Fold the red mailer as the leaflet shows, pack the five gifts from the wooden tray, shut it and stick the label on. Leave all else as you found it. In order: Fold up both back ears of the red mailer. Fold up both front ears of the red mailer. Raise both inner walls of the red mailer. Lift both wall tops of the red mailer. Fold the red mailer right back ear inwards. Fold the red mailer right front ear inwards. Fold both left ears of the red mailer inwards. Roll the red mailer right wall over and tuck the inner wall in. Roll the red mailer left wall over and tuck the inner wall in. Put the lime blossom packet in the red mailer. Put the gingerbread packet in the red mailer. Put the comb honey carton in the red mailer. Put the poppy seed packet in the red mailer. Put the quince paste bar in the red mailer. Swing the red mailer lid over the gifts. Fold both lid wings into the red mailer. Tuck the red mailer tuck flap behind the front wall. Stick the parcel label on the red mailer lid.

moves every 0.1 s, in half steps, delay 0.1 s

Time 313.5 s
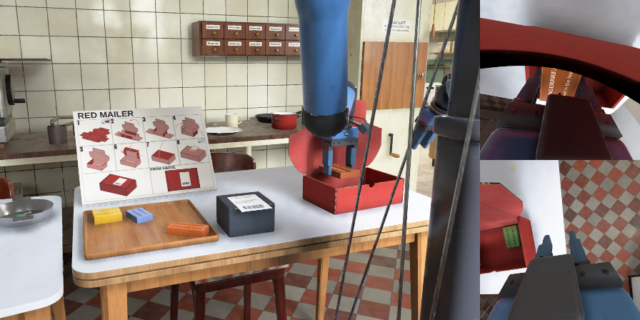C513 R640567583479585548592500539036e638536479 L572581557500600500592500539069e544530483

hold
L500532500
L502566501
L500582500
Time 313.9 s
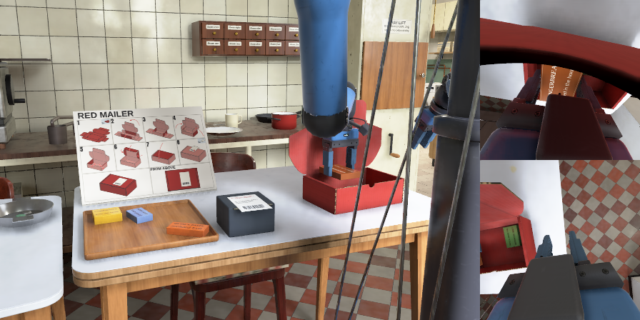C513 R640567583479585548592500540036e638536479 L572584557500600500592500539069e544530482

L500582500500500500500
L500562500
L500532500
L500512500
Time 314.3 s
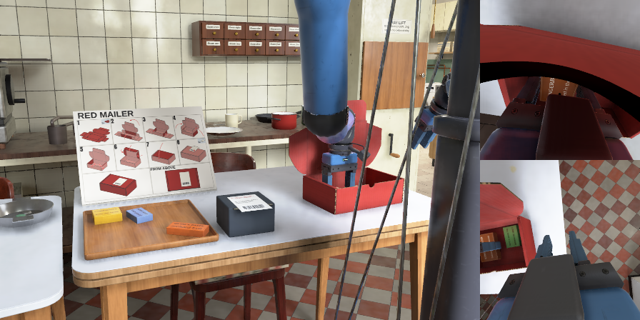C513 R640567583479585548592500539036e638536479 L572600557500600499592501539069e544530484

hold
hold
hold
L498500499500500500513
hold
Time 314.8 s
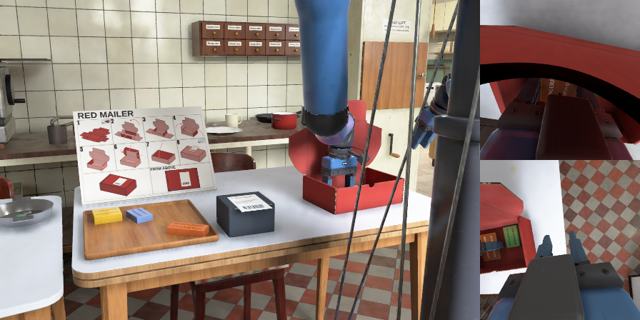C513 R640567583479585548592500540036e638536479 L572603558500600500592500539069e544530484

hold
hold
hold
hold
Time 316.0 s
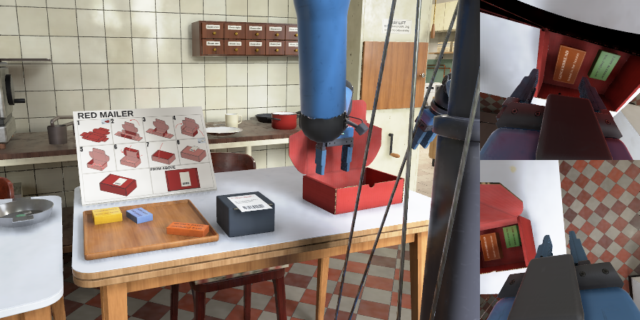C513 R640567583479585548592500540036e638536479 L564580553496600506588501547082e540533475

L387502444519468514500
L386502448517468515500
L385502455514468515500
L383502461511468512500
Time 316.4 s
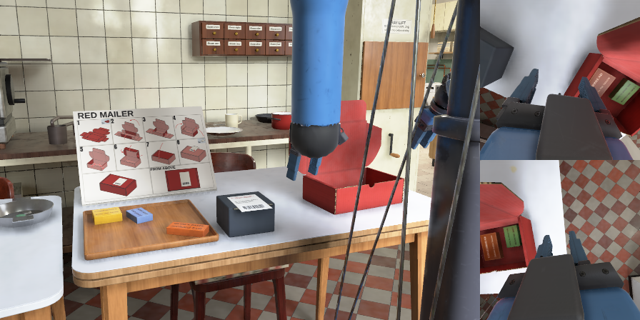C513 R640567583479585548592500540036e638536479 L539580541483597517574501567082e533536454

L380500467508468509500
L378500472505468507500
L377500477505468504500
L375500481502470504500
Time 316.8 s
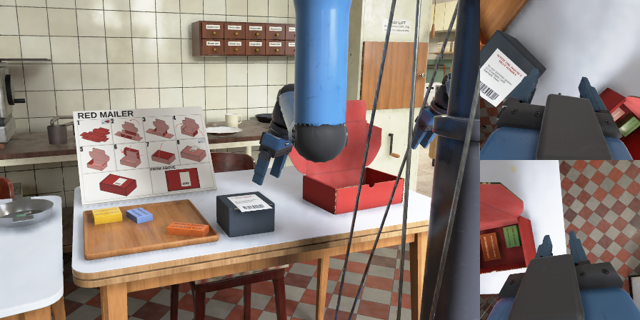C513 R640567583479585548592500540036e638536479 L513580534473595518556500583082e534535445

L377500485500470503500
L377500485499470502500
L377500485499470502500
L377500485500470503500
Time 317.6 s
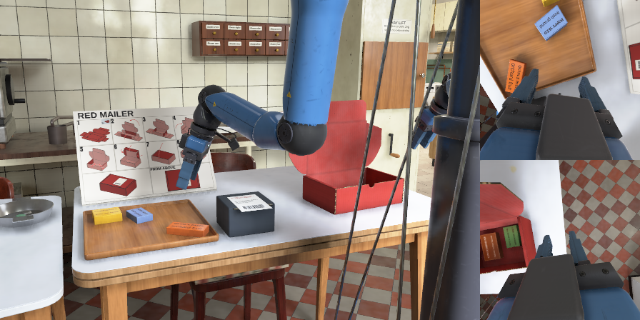C513 R640567583479585548592500540036e638536479 L462580529467594506516500599082e526535462

L377510485500466500500
L380516485502462501500
L381524484500460503500
L384530483499458502500
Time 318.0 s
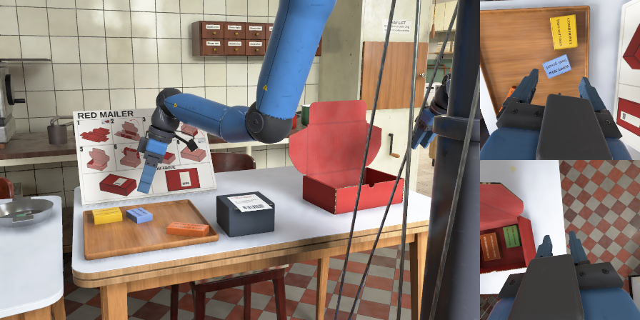C513 R640567583479585548592500540036e638536479 L432583526467594496488500599082e511531474

L403534486500464500500
L436538491502476501500
L467530495500488503500
hold
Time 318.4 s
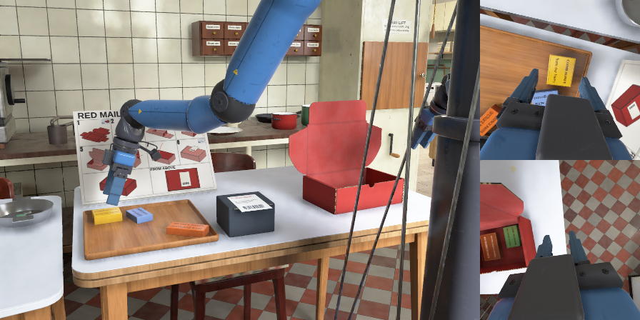C513 R640567583479585548592500540036e638536479 L411591523469594487463500593082e493521483

L500500500
hold
L500500500
L497512500
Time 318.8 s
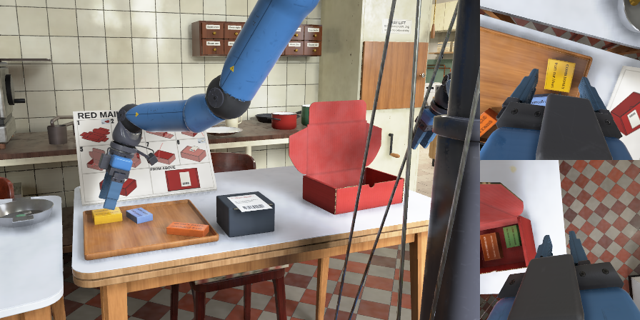C513 R640567583479585548592500540036e638536479 L410592523468594487461500592082e492520484

L496536499
L497544497
L498534499
L500520500
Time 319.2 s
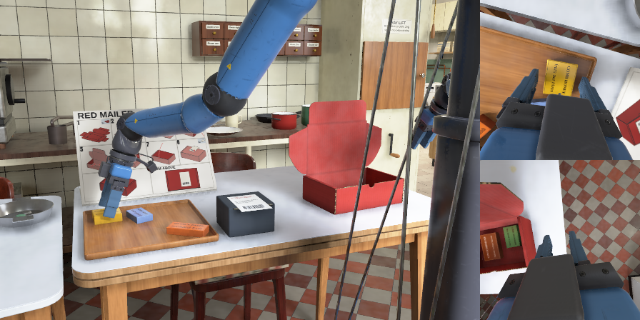C513 R640567583479585548592500540036e638536479 L410597522469594486461500592082e490518486

hold
hold
hold
L500500500
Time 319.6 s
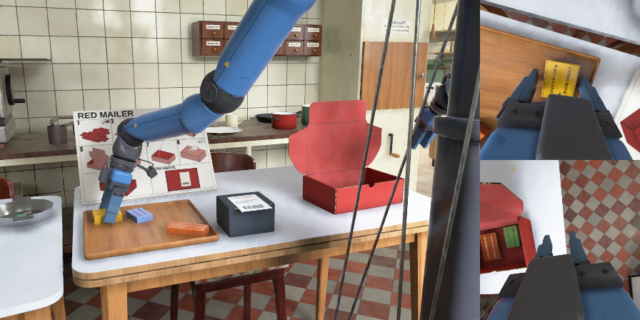C513 R640567583479585548592500540036e638536479 L410601523468594487461500592082e489517486

hold
hold
L500500500500500500469
hold
L500498500
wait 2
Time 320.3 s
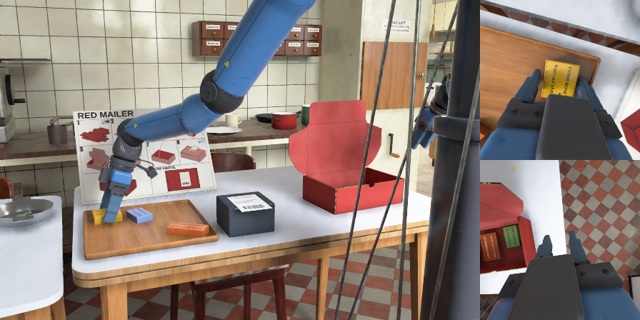C513 R640567583479585548592500540036e638536479 L410601523468594487461500592067e488517486

hold
hold
hold
L500464500
L507428501500504500500
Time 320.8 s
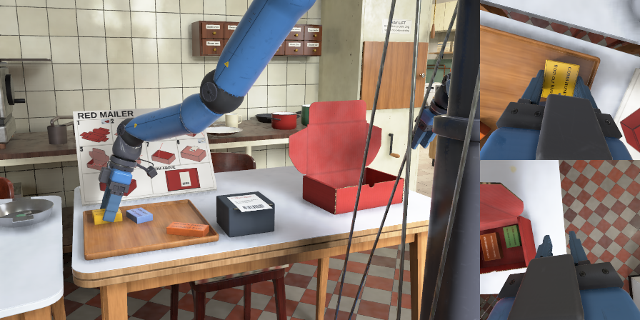C513 R640567583479585548592500539036e638536479 L410600523468594486461500592060e488517486

L534420503500514500500
L564430509500524500500
L589442511500532500500
L606454513498536499500
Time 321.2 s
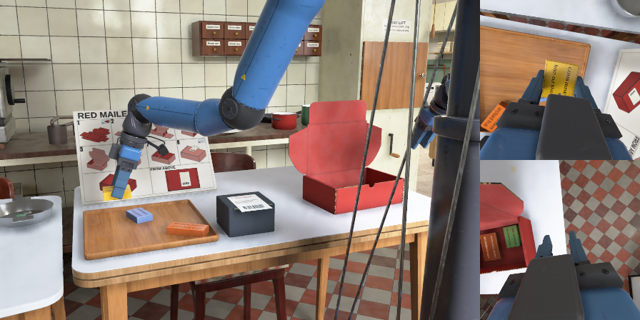C513 R640567583479585548592500539036e638536479 L419584524466594492474499597060e499525480

L614466512498538499500
L617476515500538500500
L620486515500534500500
L623492515498532499500
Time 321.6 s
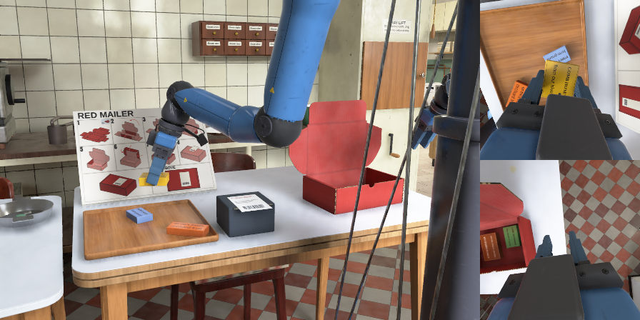C513 R640567583479585548592500539036e638536479 L445577527465594501502500600060e517533470

L623498515500530497500
L623500515501530498500
L623500515500530500500
L623500515500530500500
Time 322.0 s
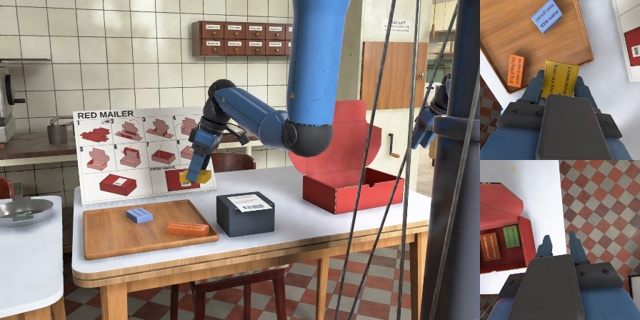C513 R640567583479585548592500539036e638536479 L472576530466594508525500597060e530536458

L623500515500530497500
L624500513500530497500
L624500516501528498500
L624500516501528498500
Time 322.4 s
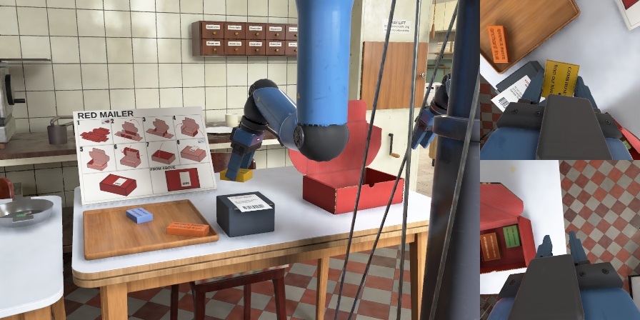C513 R640567583479585548592500539036e638536479 L499576532469594515546501589060e535536448

L623500520500530497500
L622502528500528497500
L620502536500526497500
L618500545501526498500
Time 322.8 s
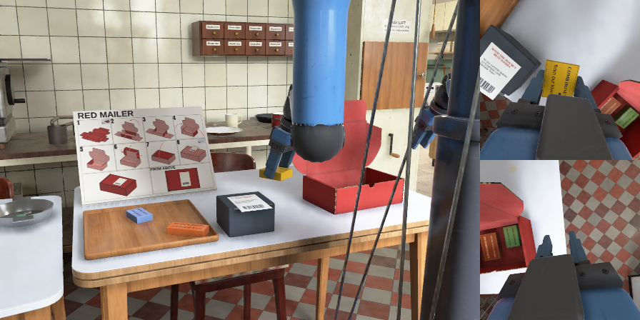C513 R640567583479585548592500539036e638536479 L526577537473594521564501577060e532535446

L615500551500526500500
L613502556498524499500
L610502562500522497500
L608500565501522498500
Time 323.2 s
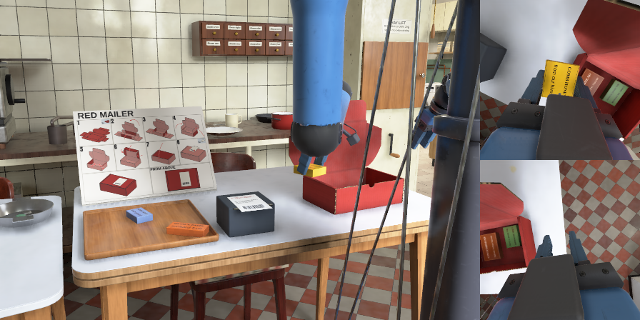C513 R640567583479585548592500539036e638536479 L548577547477594525575501566060e535536458

L608500565501522498500
L608500565500522497500
L608500565500522497500
L608500565501522498500
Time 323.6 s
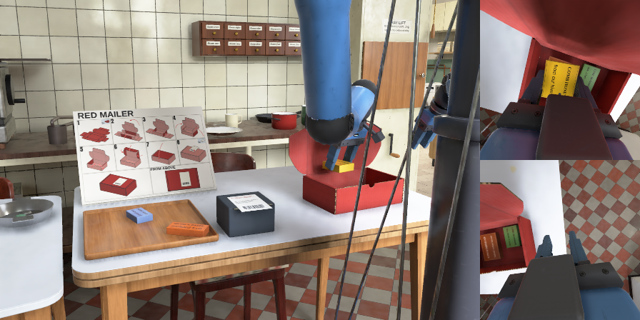C513 R640567583479585548592500539036e638536479 L575578563482594529586501551060e544533474

L587506552501518498500
L559514536501512498500
L532512518501508498500
L512504505
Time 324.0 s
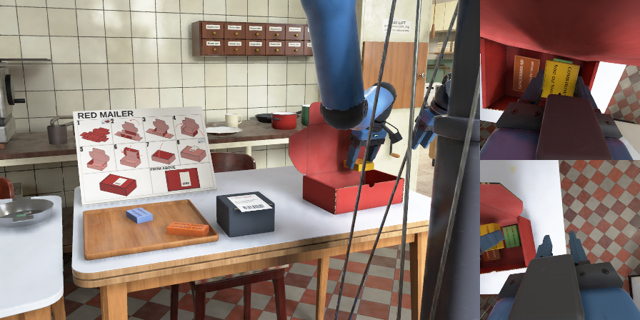C513 R640567583479585548592500539036e638536479 L591580573486594531591500540060e555527487

hold
hold
L500524503
L499550504
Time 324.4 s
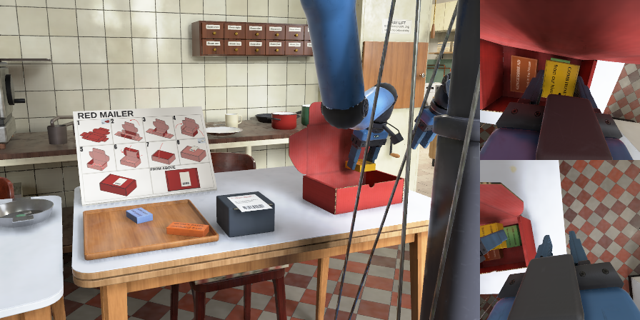C513 R640567583479585548592500540036e638536479 L592581573487594532592500540060e555526488

L499562502
L500562500
L500546500500500500500
L498524499
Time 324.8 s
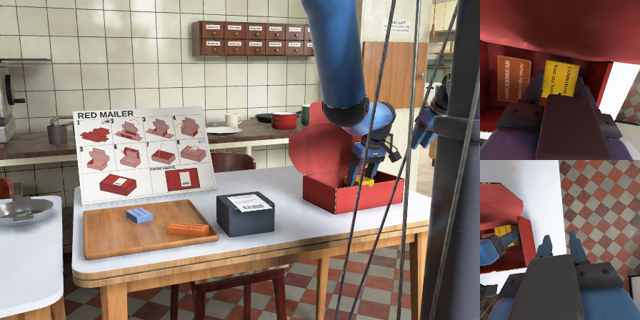C513 R640567583479585548592500539036e638536479 L592595573486594531592500540060e556525489

L500508497
L501502498
L500500500
hold
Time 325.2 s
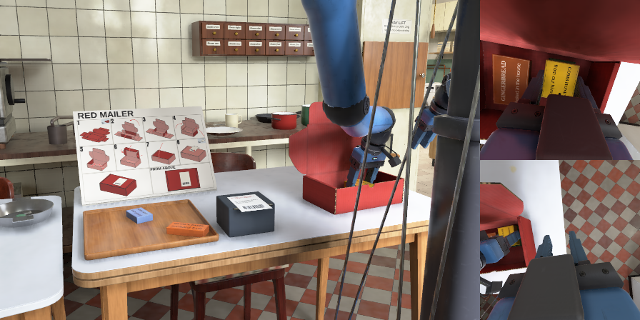C513 R640567583479585548592500540036e638536479 L592597573486594531592500540060e557525489

L500500500500500500533
hold
hold
hold
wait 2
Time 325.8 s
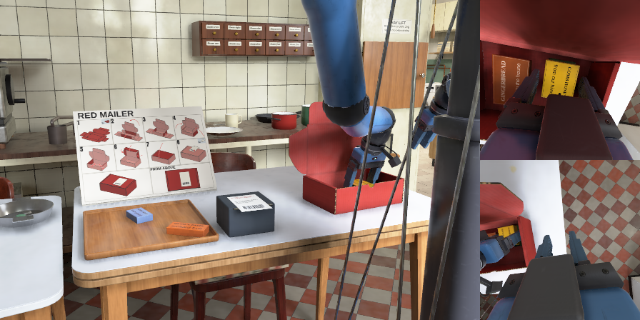C513 R640567583479585548592500540036e638536479 L592597573486594531592500540086e557525490

L498492499
L498462499
L495432496
L476424485496504499500
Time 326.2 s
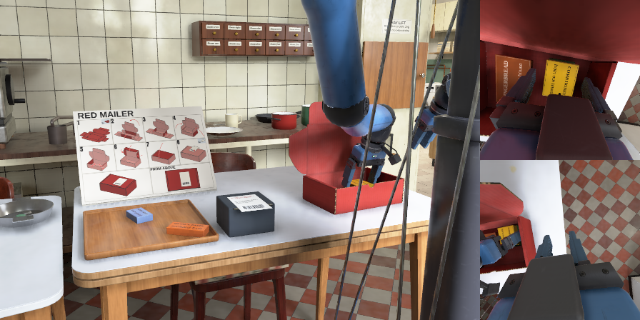C513 R640567583479585548592500540036e638536479 L592593573486594532592500540093e556526489

L451434471491510498500
L426462454486516498500
L405488441483518498500
L397502436484520497500
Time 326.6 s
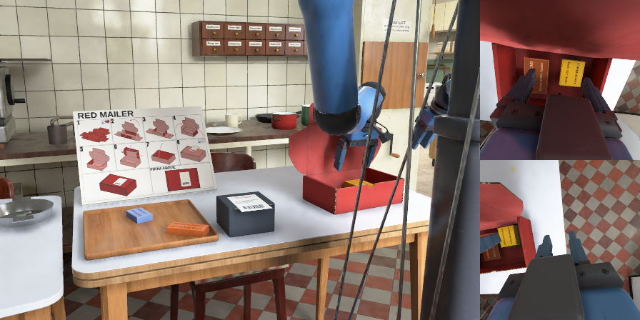C513 R640567583479585548592500540036e638536479 L582580567490596527594501533093e549530482

L395504434484520497500
L396502433483520498500
L398502434483520498500
L395502437483520498500
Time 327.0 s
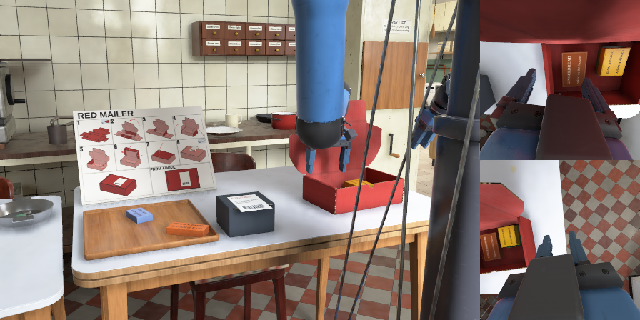C513 R640567583479585548592500540036e638536479 L559580553496599516598501518093e538534468

L393502440483522498500
L390500446486522498500
L388500452489522501500
L387502459492524501500
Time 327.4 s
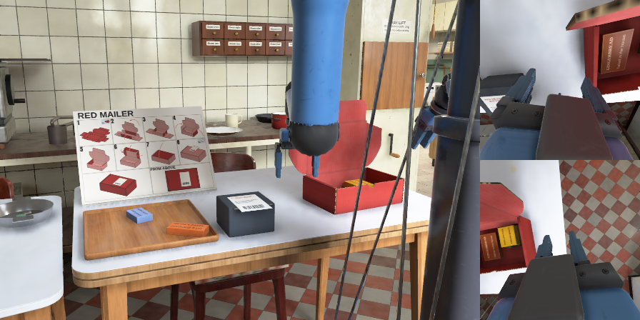C513 R640567583479585548592500540036e638536479 L535580541500600505600500501093e533536459

L386502466494526500500
L382500474496526502500
L380500479497526503500
L378502481499526502500
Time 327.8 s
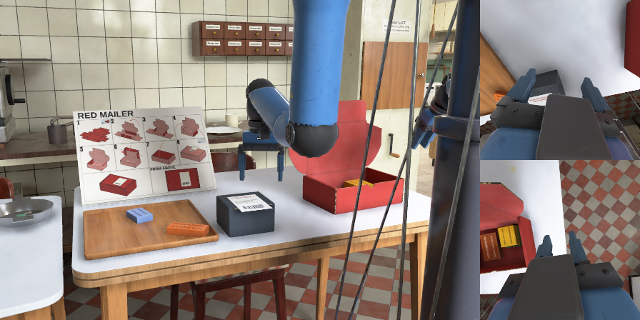C513 R640567583479585548592500540036e638536479 L510580534501600501598499482093e532536458

L378502484499526502500
L378500484499526502500
L378500484500526503500
L378504484500528503500
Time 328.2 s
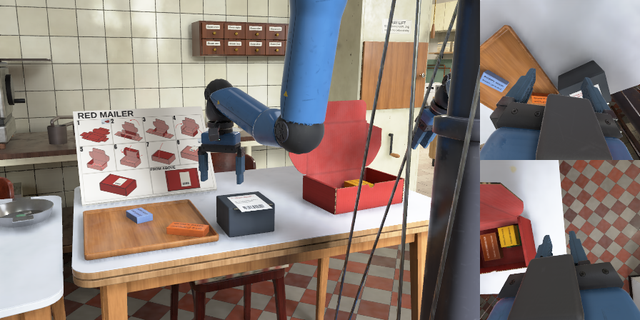C513 R640567583479585548592500540036e638536479 L483580530501600500593499463093e526535464

L378508484500530503500
L380516482499534502500
L381524484499538502500
L384530483500540503500
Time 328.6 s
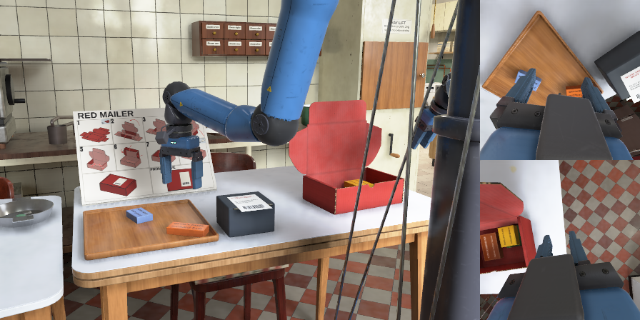C513 R640567583479585548592500540036e638536479 L456582527501600500581499442093e514532472

L391536484500540503500
L420540488500530503500
L453538493500518503500
L479522497500510503500
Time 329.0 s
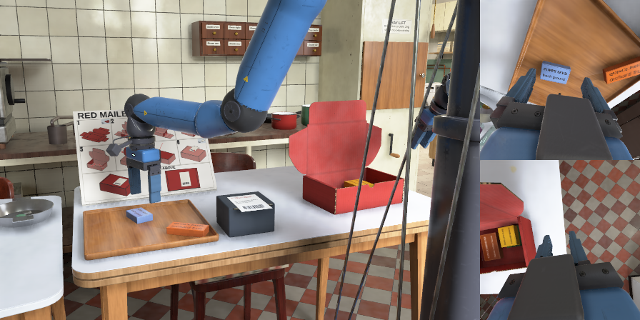C513 R640567583479585548592500540036e638536479 L434590524501600500563499422093e499526478

L494506498
hold
hold
L497524500500502500500
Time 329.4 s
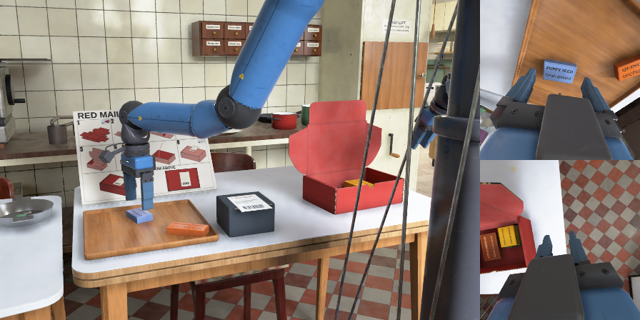C513 R640567583479585548592500540036e638536479 L432593524500600500559500419093e497525479

L496546499
L498544499500502500500
L501530498
hold
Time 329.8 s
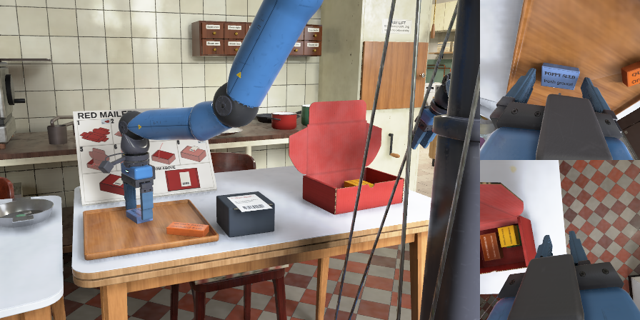C513 R640567583479585548592500540036e638536479 L431600524500600500558500419093e495524480

L500502500
hold
hold
L500498500500500500469
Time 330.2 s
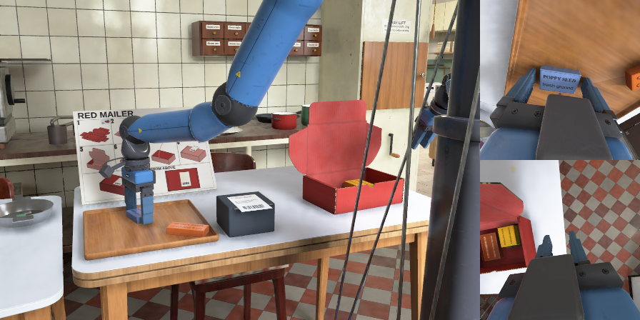C513 R640567583479585548592500540036e638536479 L431602524500600500558500418093e495523480

hold
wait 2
L500500500
hold
hold
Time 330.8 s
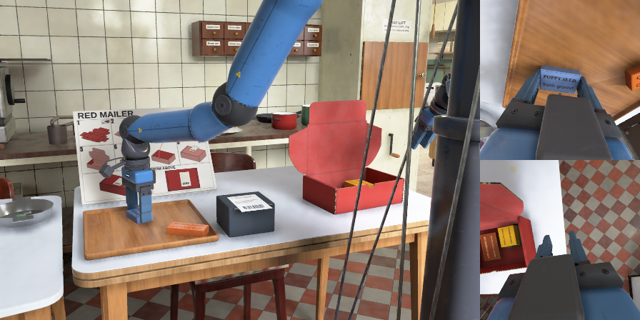C513 R640567583479585548592500540036e638536479 L431602524500600500558500418070e495523480

hold
hold
L500500500500500500490
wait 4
L500464500
L507430501500498500500
L536420505500486500500
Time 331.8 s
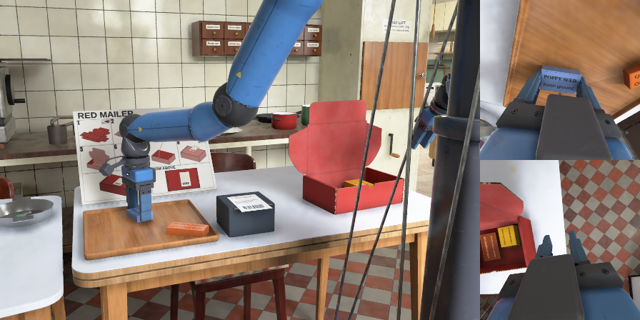C513 R640567583479585548592500540036e638536479 L431599524500600500558500418069e496524479

L570426508500472500500
L594440511500464497500
L607456514500460497500
L614470515498462499500
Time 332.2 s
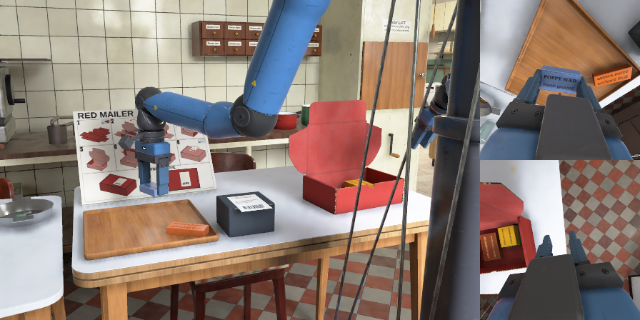C513 R640567583479585548592500539036e638536479 L444583525499600500572501430069e507529475

L617478515498464499500
L617486515501468498500
L619494516501470498500
L620498515500472497500
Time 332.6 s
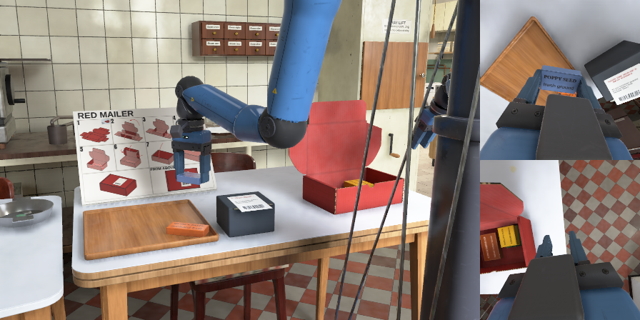C513 R640567583479585548592500539036e638536479 L470578528499600500588501452069e521534468

L620500515500474497500
L619500516501474498500
L619500516501474498500
L619500516500474497500
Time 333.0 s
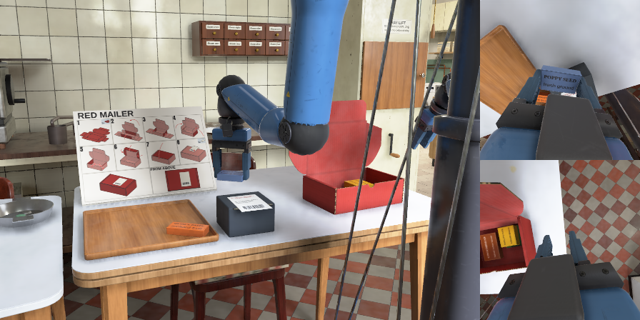C513 R640567583479585548592500539036e638536479 L496578532499600500596501472069e530535461

L617500518500474497500
L616500519501474498500
L616502522501476498500
L618502526500476497500
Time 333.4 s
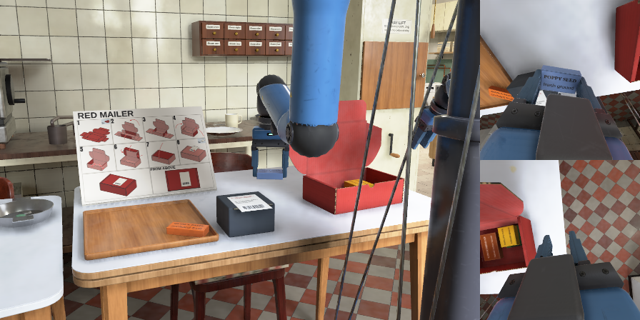C513 R640567583479585548592500539036e638536479 L519578535499600500599501489069e532536458

L617500528500478497500
L615500532500478497500
L616502535500478497500
L616502535501480498500
